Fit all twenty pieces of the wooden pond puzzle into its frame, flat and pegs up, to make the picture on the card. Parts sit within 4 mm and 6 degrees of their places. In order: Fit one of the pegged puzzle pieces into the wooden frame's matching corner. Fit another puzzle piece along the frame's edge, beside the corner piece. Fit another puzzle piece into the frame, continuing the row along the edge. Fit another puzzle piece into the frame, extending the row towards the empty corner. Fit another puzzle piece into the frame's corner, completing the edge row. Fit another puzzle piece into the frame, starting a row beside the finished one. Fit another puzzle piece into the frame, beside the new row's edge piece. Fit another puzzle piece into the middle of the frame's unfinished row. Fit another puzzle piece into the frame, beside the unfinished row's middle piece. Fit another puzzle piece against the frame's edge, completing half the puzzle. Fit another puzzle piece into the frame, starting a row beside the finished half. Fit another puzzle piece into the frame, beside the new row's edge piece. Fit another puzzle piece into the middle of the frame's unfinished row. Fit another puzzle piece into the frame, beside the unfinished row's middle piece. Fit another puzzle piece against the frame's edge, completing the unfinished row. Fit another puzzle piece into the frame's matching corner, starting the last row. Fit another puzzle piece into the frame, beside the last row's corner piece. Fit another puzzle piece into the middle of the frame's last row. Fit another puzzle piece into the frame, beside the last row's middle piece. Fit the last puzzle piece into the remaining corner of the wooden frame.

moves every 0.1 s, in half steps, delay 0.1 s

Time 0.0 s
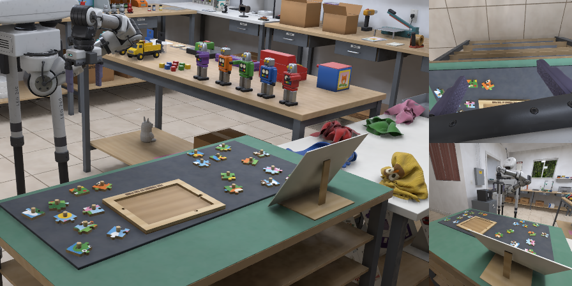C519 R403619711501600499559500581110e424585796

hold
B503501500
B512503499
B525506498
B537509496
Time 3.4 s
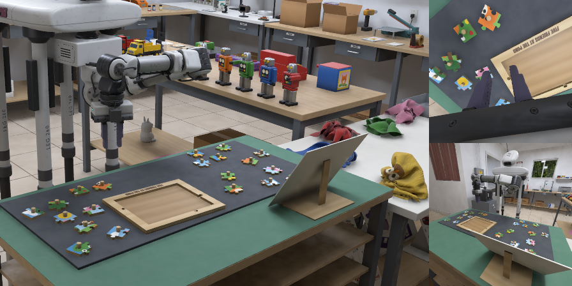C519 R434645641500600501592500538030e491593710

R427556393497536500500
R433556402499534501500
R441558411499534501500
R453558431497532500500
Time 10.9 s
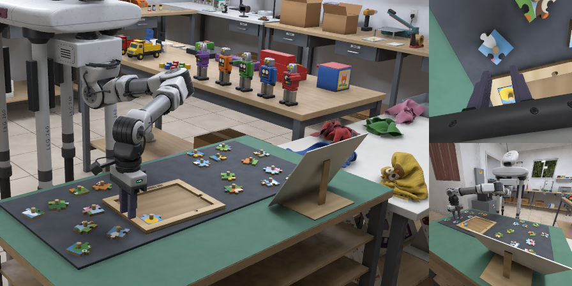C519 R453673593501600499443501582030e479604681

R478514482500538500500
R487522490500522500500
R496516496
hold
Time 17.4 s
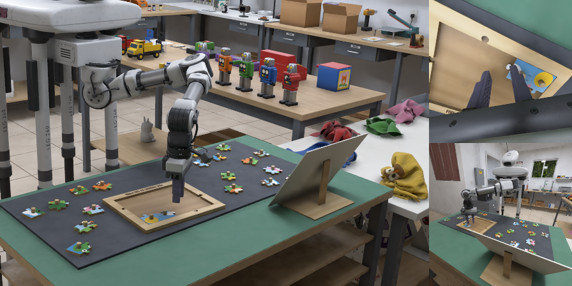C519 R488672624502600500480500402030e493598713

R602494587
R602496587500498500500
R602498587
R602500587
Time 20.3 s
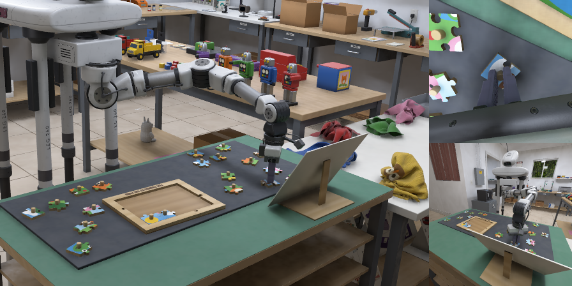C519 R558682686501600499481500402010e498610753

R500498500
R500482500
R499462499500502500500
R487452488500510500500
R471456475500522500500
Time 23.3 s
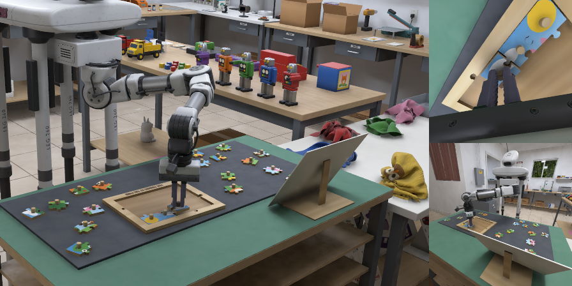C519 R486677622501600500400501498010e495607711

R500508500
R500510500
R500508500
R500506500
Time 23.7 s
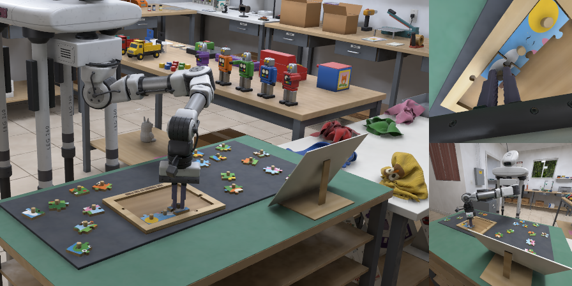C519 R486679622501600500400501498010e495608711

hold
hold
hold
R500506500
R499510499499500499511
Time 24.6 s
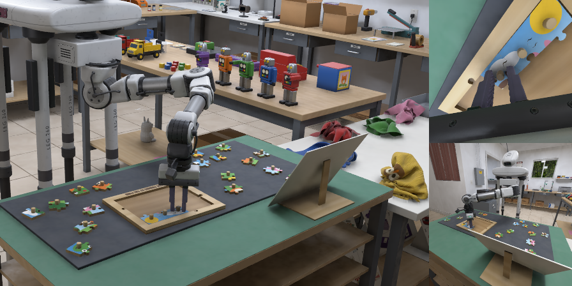C519 R486681622502600499400502498021e496609711

R500482500
R500464503500498500500
R503460520500486500500
R507468539500470500500
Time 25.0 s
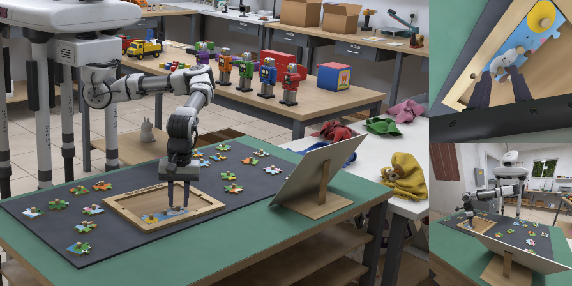C519 R486676622502600499400502496030e495607712

R511480568500456503500
R513488589500448503500
R516492608500442500500
R518494618500442500500
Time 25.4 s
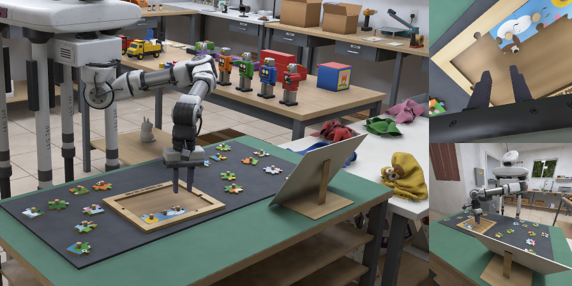C519 R489672638501600499407501464030e497601725

R518494624500442500500e492488622
R519496625501442501500e490512628
R519498625501442501500e480512627
R519500625501442501500e464494623
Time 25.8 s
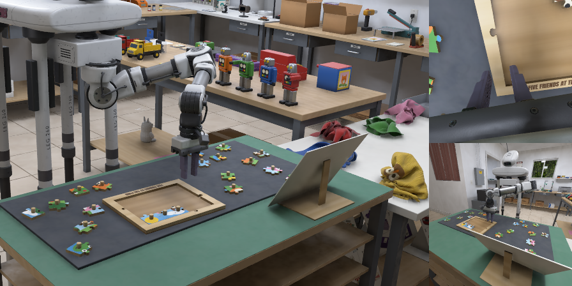C519 R493671664501600499431500428030e495599751

R519502625501442501500
R519504625501442501500e444492615
R518506624500442500500e443524616
R518506621500442500500e437530611
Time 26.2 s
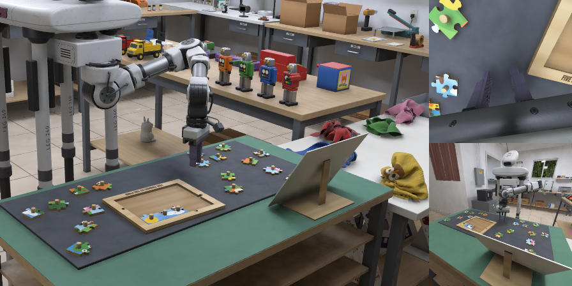C519 R497671691501600499468499405030e485597777

R518508613501442501500
R516508600501444501500
R511506579500448500500
R509506558500456500500
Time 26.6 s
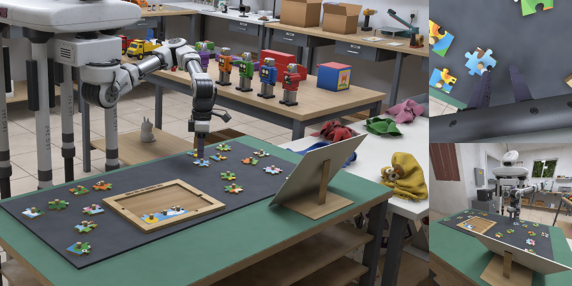C519 R500673716502600499514498401030e468600801

R507514537501470501500
R505520518501482501500
R502514507
hold
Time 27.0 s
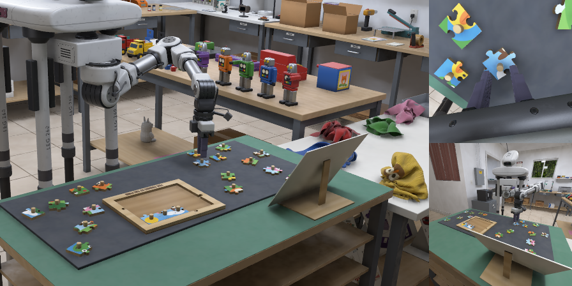C519 R501676721501600499529499404030e465600803

R500500500
hold
R501504499500500500495
R501520499
R503536500500500500489
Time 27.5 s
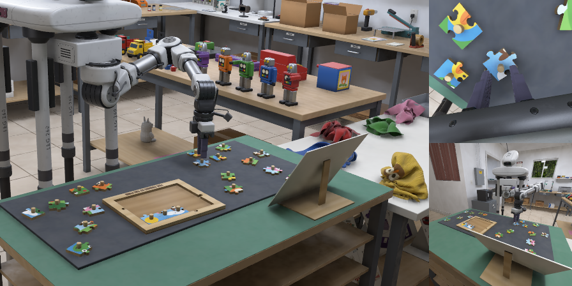C519 R501677721501600499529499404030e465601803

R501532499
R501516499500500500481
hold
hold
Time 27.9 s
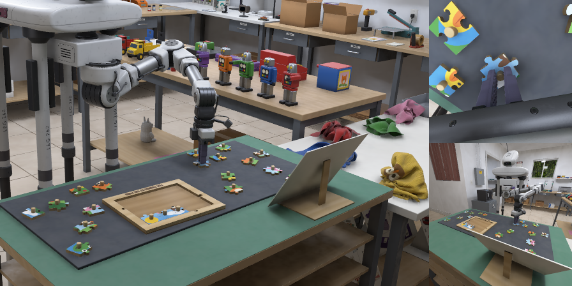C519 R501682721501600499529499404011e467603803

R500502500
R500498500
R500482500
R500462497500504500500
R498454484500524500500
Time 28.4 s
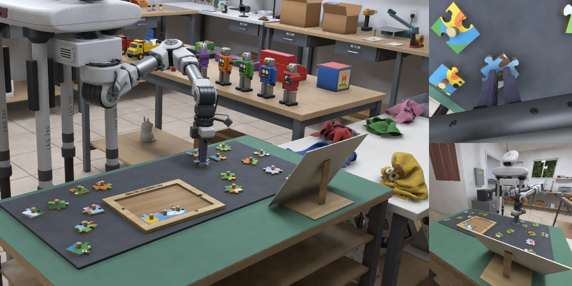C519 R501680721501600499529499404010e466602803

R498456465500550500500
R497468439500574500500
R493480420501590499500
R494488401501598499500
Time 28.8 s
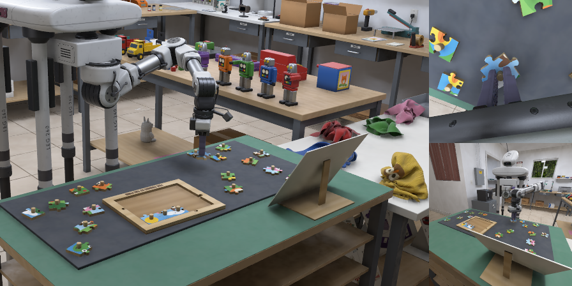C519 R501671711501600499488499401010e470600799

R494492390499600499500
R492494386499600499500
R492494386500598500500
R492496386500598500500
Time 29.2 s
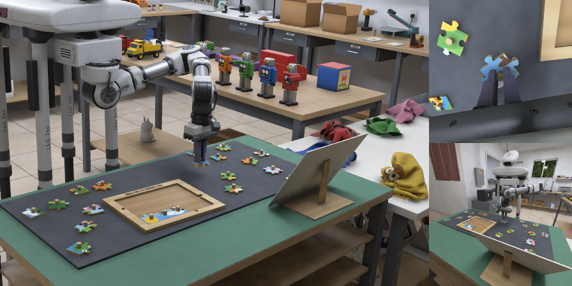C519 R499670688502600499424501435010e486603781

R492500386500600500500
R491502384499600499500
R491502384499600499500
R492504386499600499500
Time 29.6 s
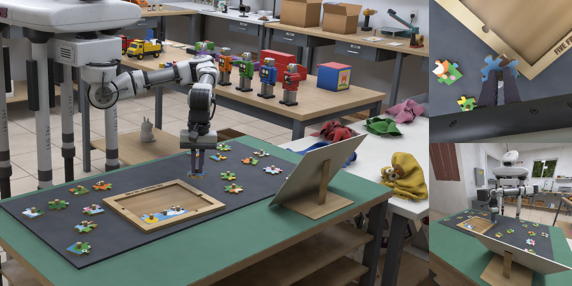C519 R497670663501600500400501502010e496607757

R494506387499598499500
R494508395500598500500
R493508405500598500500
R495506427499590499500
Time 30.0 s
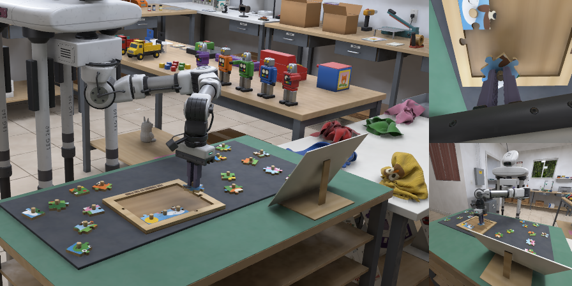C519 R496671640501600500427501568010e500611733

R497506448499576499500
R499510469499554499500
R499516483500530500500
R501524493500512500500
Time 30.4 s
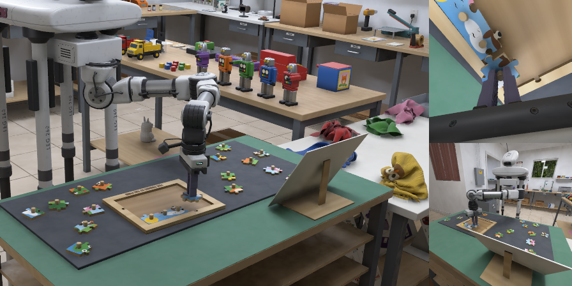C519 R495673630501600499468501595010e499614721

R501528499
R500518500
R500506500
hold
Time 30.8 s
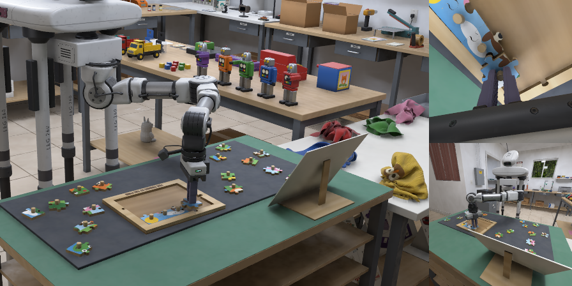C519 R495677629501600499471501596010e499617720

hold
R499502501
R497502500
R499506499500498500500
R499508499
R500510500
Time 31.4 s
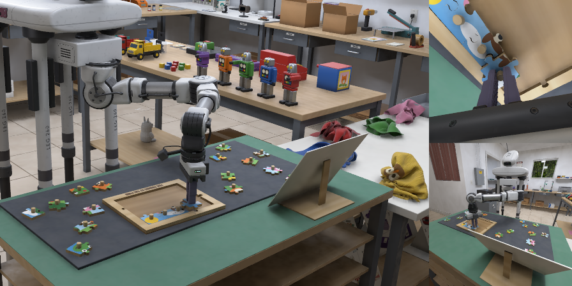C519 R495678629501600499470501595010e499617720

R500508500
hold
R500502500
hold
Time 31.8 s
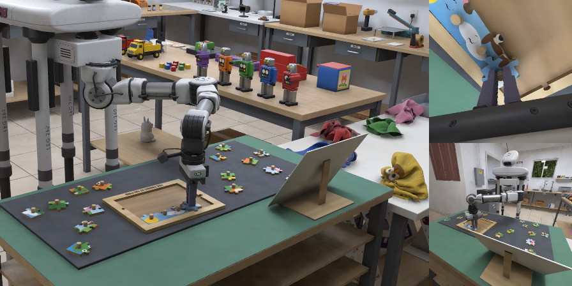C519 R495680629501600499470501595010e499618720

hold
R500506500
R501510501500502500511
R501508501
hold
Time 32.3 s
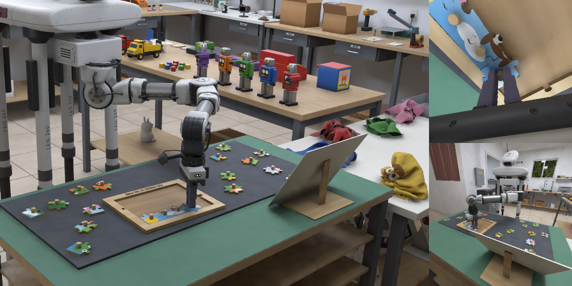C519 R495681629501600499471501596010e499619720

hold
hold
hold
R499498501500500500509
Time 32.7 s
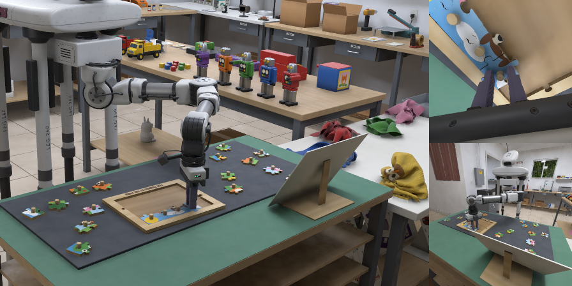C519 R495681629501600499471501596021e499619720

R499482501
R496464499500498500500
R481460496
R463468493500498500500
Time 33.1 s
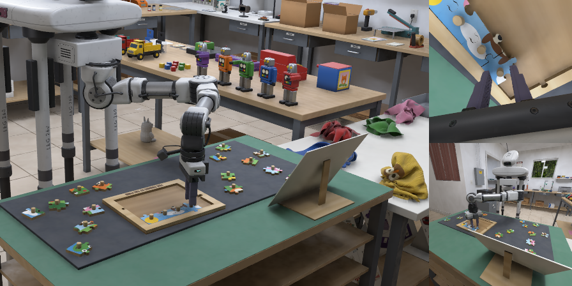C519 R494676629501600499470501595030e499617720

R439480489500498500500
R415490486500498500500
R396494482500498500500e490498461
R386494481
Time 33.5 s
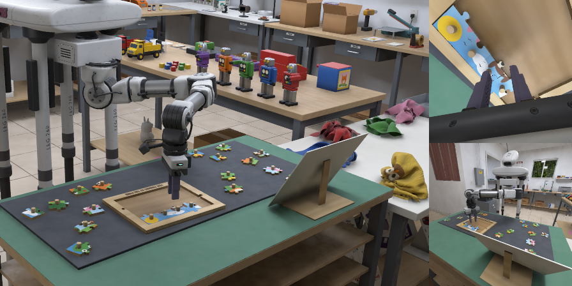C519 R479673627502600499469501595030e498614717

R381494481500498500500
R379494480500496500500
R379496480
R381498481501498501500
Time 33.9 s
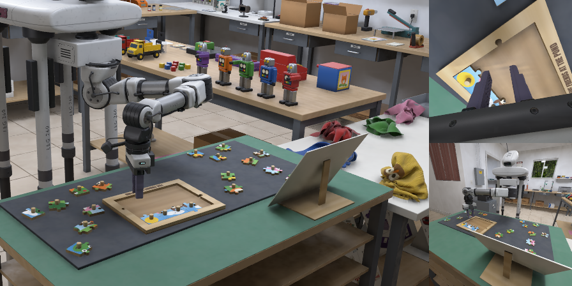C519 R454671622502600499466502594030e494612705

R381500481501498501500
R382500480500498500500
R379502480500498500500
R379504480500498500500
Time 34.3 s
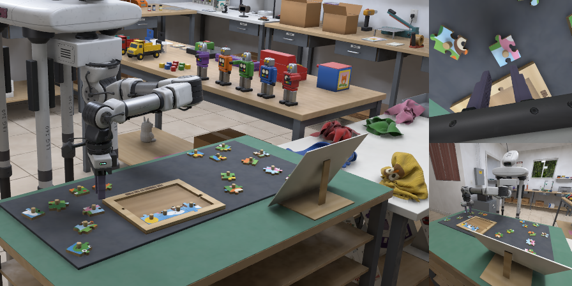C519 R428671618502600499465501594030e486610690

R381506481500498500500
R383506481500496500500
R392506481e434510433
R402506482499498501500
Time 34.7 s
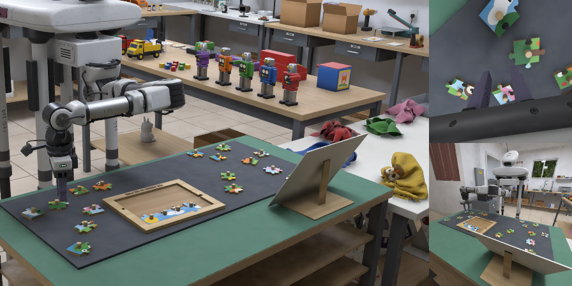C519 R400672613502600500463501593030e470610670

R422506487
R445506492500498500500
R467512494
R483518495
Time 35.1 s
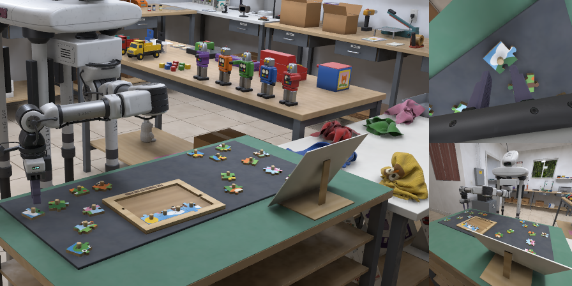C519 R388674611502600500462501592030e462611663

R493514499
R497506500499500501500
hold
hold
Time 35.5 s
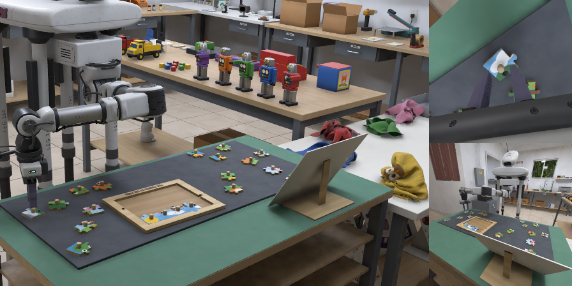C519 R386676610501600499462501592030e460613662

R500520500500500500495
R500538500500500500489
R500534500
R501516499500500500470
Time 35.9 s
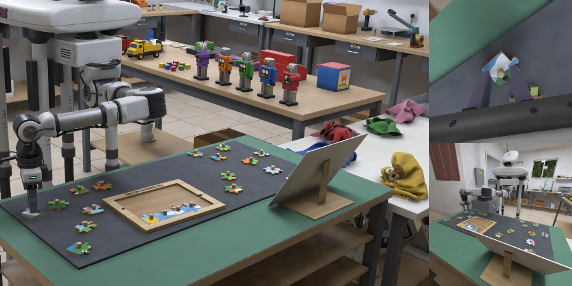C519 R386681610501600499462501592023e460615662

R500506500
hold
hold
R500500500
R500482500
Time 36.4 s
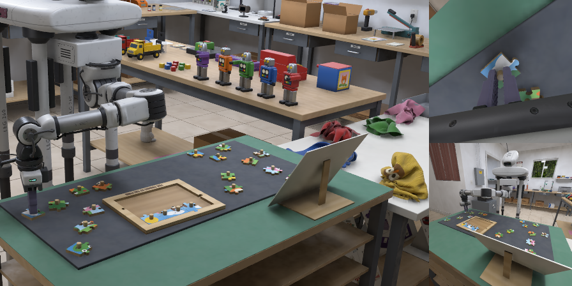C519 R386682610502600499462501592010e460615661

R504462501500498500500
R520452505500490500500
R540456510500482500500
R568470515500472500500
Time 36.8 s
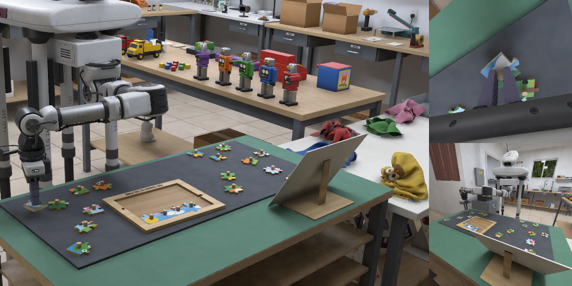C519 R389675611501600499457501590010e461612663

R594480520500466500500
R614488525500462500500
R623492527500462500500
R628494527500462500500
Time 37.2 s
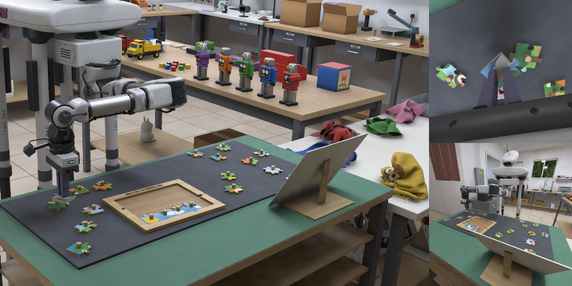C519 R410671616501600499436502577010e474608675

R630496529500462500500
R630498529501462499500
R630498529501462499500
R630500529500462500500
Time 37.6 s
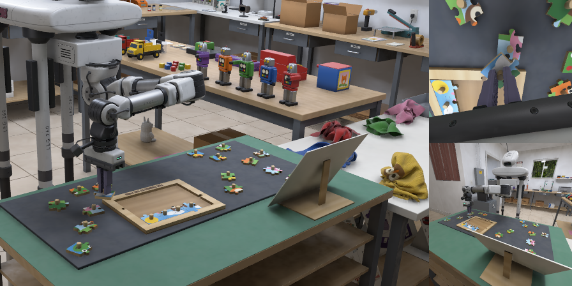C519 R438670622501600499417502556010e488607694

R630502529500462500500
R628504527500462500500
R628504527500462500500
R630504529500462500500e517512563
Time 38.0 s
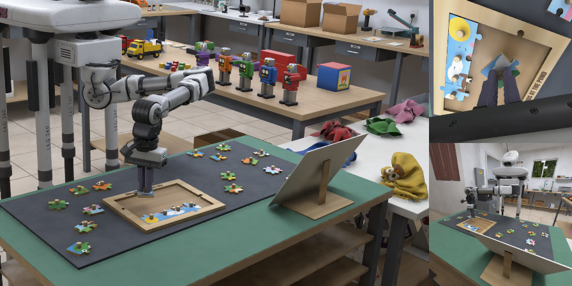C519 R465670628501600499405501530010e495607712

R628506527500462500500
R620508525500464500500
R605506522500464497500
R583506517500466497500
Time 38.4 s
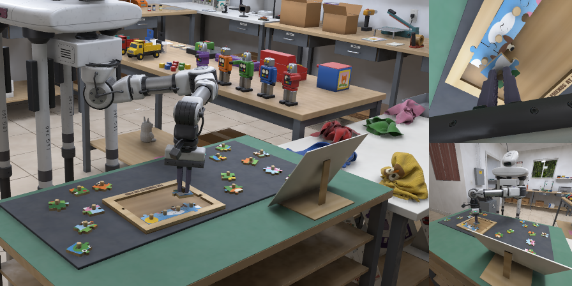C519 R492671634500600499400500503010e498610724

R560504512500470500500
R537510507500480500500
R519516504500490500500
R507524501499496499500
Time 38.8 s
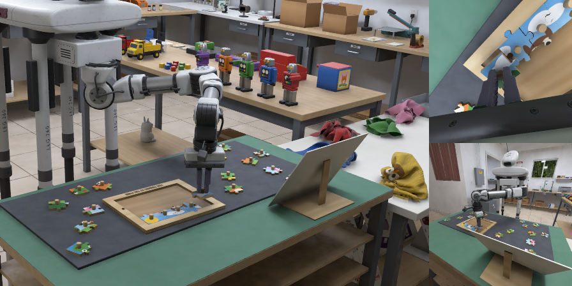C519 R503673637501600500401501484010e499611727

R503528500
R500520500
R499506499500500500500
hold
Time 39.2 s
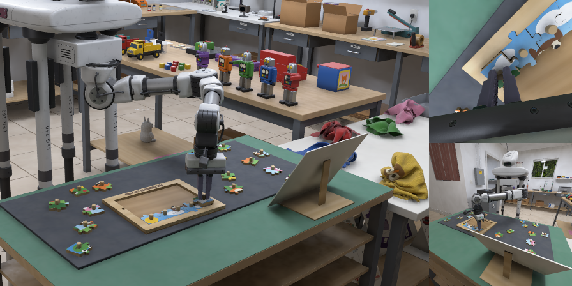C519 R504678637501600499401501483010e499613728

hold
R500504500
R500506500
R500508500
